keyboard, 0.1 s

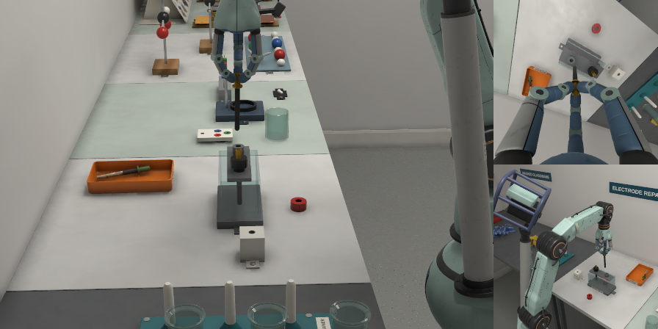R -21 427 1356, -1 100 -1, -2 -1 -100, 6, tips 0 -11 146, 9 5 146, -11 6 146. Base. Camera 706, 0 41 91, 100 1 0

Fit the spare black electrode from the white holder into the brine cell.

> w4 q2 x6
